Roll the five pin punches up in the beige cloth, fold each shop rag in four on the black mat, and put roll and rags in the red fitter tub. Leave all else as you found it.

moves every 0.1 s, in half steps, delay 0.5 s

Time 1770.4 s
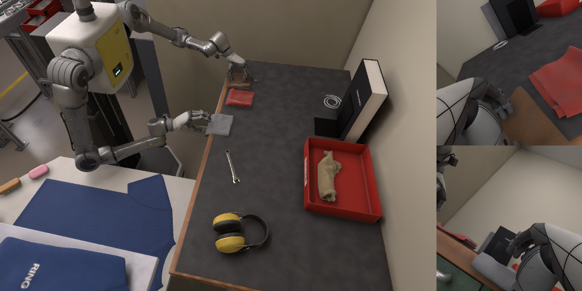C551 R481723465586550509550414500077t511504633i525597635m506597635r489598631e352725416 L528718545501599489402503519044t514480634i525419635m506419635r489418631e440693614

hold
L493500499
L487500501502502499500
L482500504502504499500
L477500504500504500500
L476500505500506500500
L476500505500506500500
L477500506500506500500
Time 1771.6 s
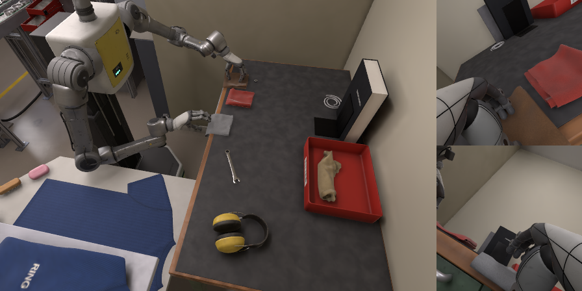C551 R481723465586550509550414500077t511504633i525597635m506597635r489598631e352725416 L521718546500599489403503524044t514479634i525419635m506418635r489418631e437693617

L486498502500504500500
hold
hold
hold
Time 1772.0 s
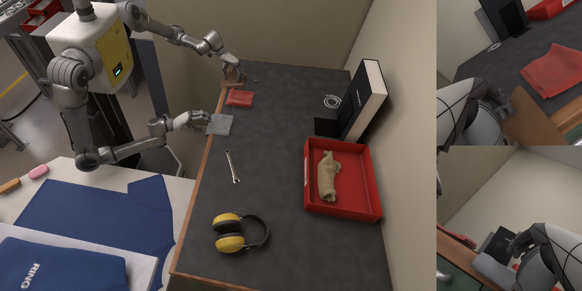C551 R481723465586550509550414500077t511504633i525597635m506597635r489598631e352725416 L518718547501599489404503527045t513480635i525419635m506419635r489418631e433692620

hold
L497494499m500500501
L497490499499500498500
L497484497
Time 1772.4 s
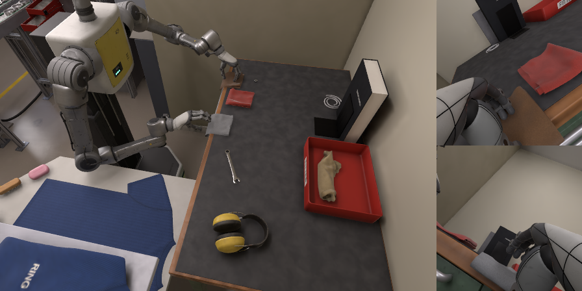C551 R481723465586550509550414500077t511504633i525597635m506597635r489598631e352725416 L516718547500599489404503528044t514479634i525419635m506419635r489418631e432692622

L495478498499500498500
L490474498500500496500m500500499
L486472498499500494500t500502500i500498500m500498499r500499500
L485478500497498488500t499505500i500495500m500495499r500495500
L483486501497498484500t499508500i500491500m500491500r500492500
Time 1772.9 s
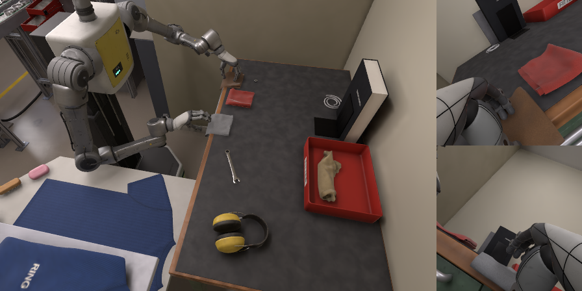C551 R481723465586550509550414500077t511504633i525597635m506597635r489598631e352725416 L516716547501599489404504528044t514479634i525419635m506419636r489418631e432692622

L482490499496498482500t498511500i500489500m500490500r500490500
L482492499495498480500t498511500i500489500m500489500r500489500
L480494500495498480500t499509500i500492500m500491500r500491500
L478494499495496480500m500495500
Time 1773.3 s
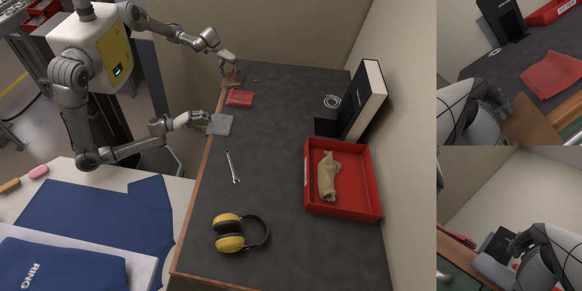C551 R481723465586550509550414500077t511504633i525597635m506597635r489598631e352725416 L514712547505599488404508528045t514480634i525418635m506418635r489417631e430691623

L476494500495496480500
L476496500495498480500
L478500501498498481500
L478500501498498481500
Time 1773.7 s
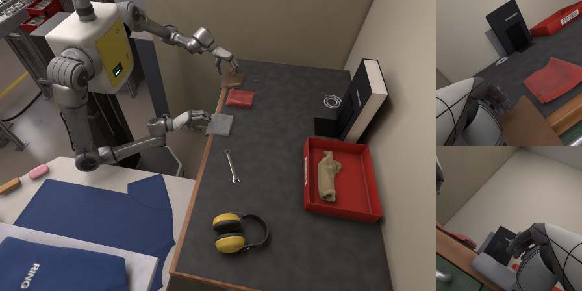C551 R481723465586550509550414500077t511504633i525597635m506597635r489598631e352725416 L511710548521597485406524526072t511493634i525404636m507404635r488404631e421696624

L478500501495498480500
L478502501495498480500
L479506503495498480500
L479508503495498480500
